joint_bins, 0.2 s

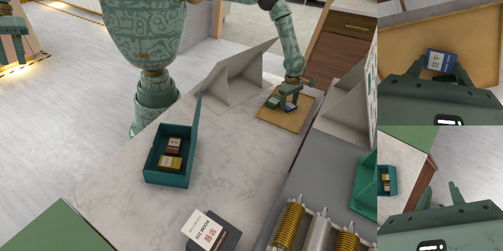R joints 104 52 -80 99 112 -102 69, 583 -271 372, 41 6 -91, 15 -99 0, 42. L joints 55 89 -102 65 130 -30 4, 274 725 23, 19 14 -97, 58 -82 -1, 69. Torso joints 296. Base. Camera 1132 322 702, -70 -7 -71, -10 99 0

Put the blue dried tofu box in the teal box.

128 128 128 128 128 128 128 98 132 136 132 137 117 122 139 159 128 128 128 128
